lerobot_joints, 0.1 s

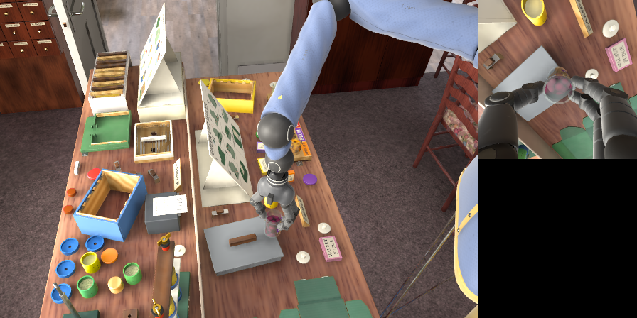R joints 88 24 -117 112 -65 -11 0, 589 -51 922, 0 0 -100, -100 8 0, 43, tips 0 -33 176, 15 34 178, -15 32 178. Torso joints 885. Base. Camera 407 687 1956, 26 -65 -72, -93 -37 0
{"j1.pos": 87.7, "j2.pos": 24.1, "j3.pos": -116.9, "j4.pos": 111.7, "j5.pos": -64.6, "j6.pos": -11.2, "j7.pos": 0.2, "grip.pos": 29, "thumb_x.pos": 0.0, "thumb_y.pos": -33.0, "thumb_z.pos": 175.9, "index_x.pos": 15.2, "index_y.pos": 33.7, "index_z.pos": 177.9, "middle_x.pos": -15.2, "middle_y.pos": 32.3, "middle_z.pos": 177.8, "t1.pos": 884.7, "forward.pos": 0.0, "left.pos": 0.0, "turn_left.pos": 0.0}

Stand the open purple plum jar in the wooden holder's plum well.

{"j1.pos": 87.7, "j2.pos": 24.5, "j3.pos": -117.0, "j4.pos": 111.6, "j5.pos": -64.4, "j6.pos": -11.1, "j7.pos": -0.3, "grip.pos": 19, "thumb_x.pos": 0.0, "thumb_y.pos": -7.2, "thumb_z.pos": 166.5, "index_x.pos": 15.2, "index_y.pos": 10.8, "index_z.pos": 170.9, "middle_x.pos": -15.2, "middle_y.pos": 11.5, "middle_z.pos": 171.9, "t1.pos": 884.8, "forward.pos": 7.9, "left.pos": -12.9, "turn_left.pos": -0.1}
